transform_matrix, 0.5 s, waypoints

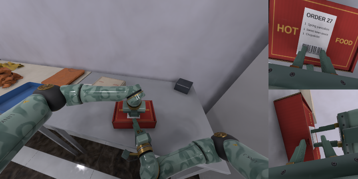R 420 -3 88, 95 30 -7, 7 2 100, 40. L 474 0 91, 19 0 -98, -1 -100 0, 36. Base. Head 0 40. Camera 165 0 547, 76 0 -65, 0 -100 0
right matrix: -0.305 0.071 0.950 0.420 0.952 0.020 0.304 -0.003 0.003 0.997 -0.073 0.088; gripper: 0.040
left matrix: 0.981 -0.008 0.195 0.474 -0.008 -1.000 -0.002 0.000 0.195 0.001 -0.981 0.091; gripper: 0.036
base: 0.000 0.000 0.000
head: -0.001 0.701

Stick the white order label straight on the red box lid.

right matrix: -0.301 0.067 0.951 0.417 0.954 0.019 0.300 -0.008 0.002 0.998 -0.070 0.089
left matrix: 0.984 -0.009 0.177 0.467 -0.009 -1.000 -0.002 0.001 0.177 0.001 -0.984 0.094
